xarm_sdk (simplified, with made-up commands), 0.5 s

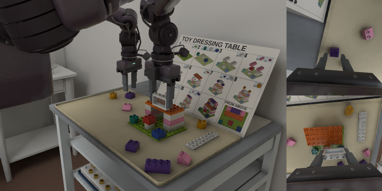R 482 -54 113, -1 0 -100, 0 -100 0, 63. L 593 255 53, 0 0 -100, -98 -20 0, 42. Base. Camera -60 -610 422, 60 72 -35, 77 -64 0
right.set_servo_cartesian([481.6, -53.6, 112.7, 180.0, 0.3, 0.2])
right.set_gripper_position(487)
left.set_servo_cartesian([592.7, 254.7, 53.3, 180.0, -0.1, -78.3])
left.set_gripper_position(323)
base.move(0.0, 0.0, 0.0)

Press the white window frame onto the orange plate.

right.set_servo_cartesian([551.9, -22.5, 110.5, 180.0, -0.1, -1.2])
right.set_gripper_position(410)
left.set_servo_cartesian([592.2, 255.2, 53.7, 180.0, -0.1, -78.3])
